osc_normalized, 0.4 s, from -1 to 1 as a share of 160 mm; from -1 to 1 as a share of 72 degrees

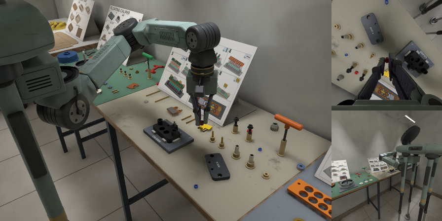R 562 -229 123, 1 -1 -100, -67 75 -1, 9. Base. Camera 89 -738 572, 48 71 -52, 81 -58 -5

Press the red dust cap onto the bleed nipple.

[-0.056, 0.551, -0.020, 0.000, -0.001, -0.016, 1.00, 0.000, 0.000, 0.000]
